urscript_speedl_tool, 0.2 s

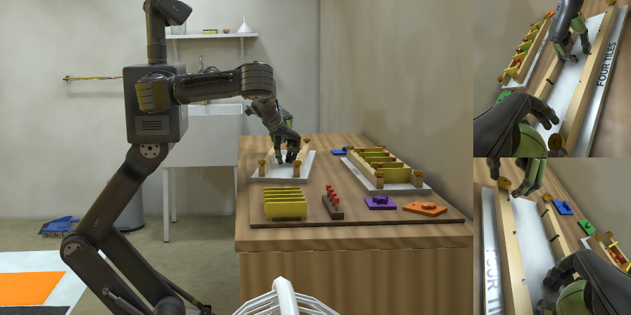R 156 400 1825, 0 100 0, 81 0 59, 19, tips 18 29 125, 24 63 126, 6 62 125, -10 41 66, -22 39 60. L 149 366 2041, 0 100 0, -64 0 77, 35, tips 16 -21 125, 23 -71 125, 6 -71 125, -10 -40 66, -22 -39 59. Base. Camera 445, -1 21 98, 100 3 0

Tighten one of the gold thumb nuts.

speedl(in_tool([-0.001, 0.003, 0.001, 0.00, 0.00, 0.00]), a=5) # right
rq_move(197) # right
set_thumb([-0.005, 0.004, -0.003]) # right
set_index([0.000, 0.000, 0.000]) # right
set_middle([0.000, 0.000, 0.000]) # right
set_ring([0.000, 0.000, 0.000]) # right
set_little([0.000, 0.000, 0.000]) # right
speedl(in_tool([-0.003, -0.001, 0.001, 0.00, 0.00, 0.00]), a=5) # left
rq_move(170) # left
set_thumb([-0.001, -0.005, 0.000]) # left
set_index([0.000, 0.000, 0.000]) # left
set_middle([0.000, 0.000, 0.000]) # left
set_ring([0.000, 0.000, 0.000]) # left
set_little([0.000, 0.000, 0.000]) # left
set_base([0.000, 0.000, 0.00])
